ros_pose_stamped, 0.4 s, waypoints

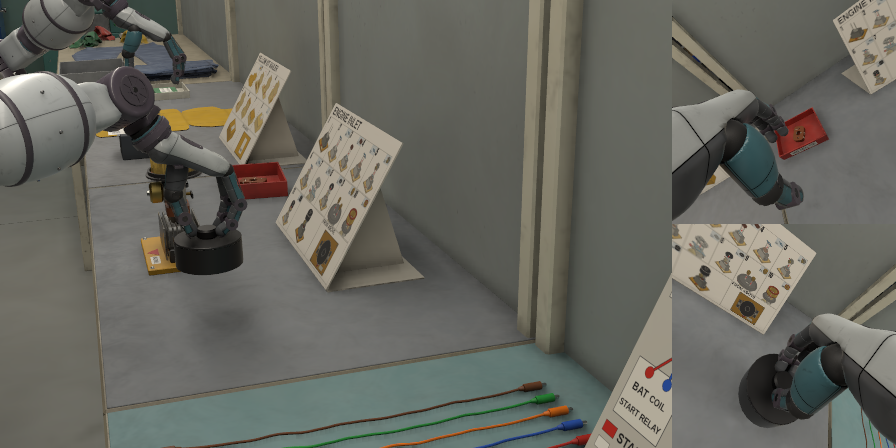R 591 -439 173, 0 0 -100, 100 -3 0, 25, tips 22 36 152, 34 81 154, 8 83 154. L 615 337 305, -1 0 -100, -100 5 1, 80, tips 21 -8 153, 34 -108 155, 9 -108 154. Base. Camera 382 -1827 628, 28 91 -31, 95 -31 -3
right_pose: {position: {x: 0.5915, y: -0.4390, z: 0.1730}, orientation: {x: 0.718, y: 0.696, z: 0.002, w: 0.001}}
right_gripper: {position: 0.0253}
right_thumb: {thumb_x: 0.0221, thumb_y: 0.0363, thumb_z: 0.1523}
right_index: {index_x: 0.0341, index_y: 0.0813, index_z: 0.1539}
right_middle: {middle_x: 0.0082, middle_y: 0.0827, middle_z: 0.1537}
left_pose: {position: {x: 0.6146, y: 0.3369, z: 0.3050}, orientation: {x: 0.690, y: -0.724, z: -0.004, w: 0.000}}
left_gripper: {position: 0.0796}
left_thumb: {thumb_x: 0.0211, thumb_y: -0.0082, thumb_z: 0.1533}
left_index: {index_x: 0.0336, index_y: -0.1082, index_z: 0.1545}
left_middle: {middle_x: 0.0091, middle_y: -0.1083, middle_z: 0.1544}
base: {forward: 0.0000, left: 0.0000, turn_left: 0.000}

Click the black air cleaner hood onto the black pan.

right_pose: {position: {x: 0.5903, y: -0.3029, z: 0.2529}, orientation: {x: 0.717, y: 0.697, z: 0.002, w: -0.002}}
right_gripper: {position: 0.0108}
right_thumb: {thumb_x: 0.0241, thumb_y: 0.0601, thumb_z: 0.1449}
right_index: {index_x: 0.0325, index_y: 0.0701, index_z: 0.1507}
right_middle: {middle_x: 0.0079, middle_y: 0.0704, middle_z: 0.1493}
left_pose: {position: {x: 0.6145, y: 0.3368, z: 0.3053}, orientation: {x: 0.690, y: -0.724, z: -0.003, w: 0.000}}
left_gripper: {position: 0.0795}
left_thumb: {thumb_x: 0.0212, thumb_y: -0.0079, thumb_z: 0.1533}
left_index: {index_x: 0.0341, index_y: -0.1083, index_z: 0.1545}
left_middle: {middle_x: 0.0091, middle_y: -0.1084, middle_z: 0.1545}
base: {forward: -0.0001, left: 0.0000, turn_left: 0.000}
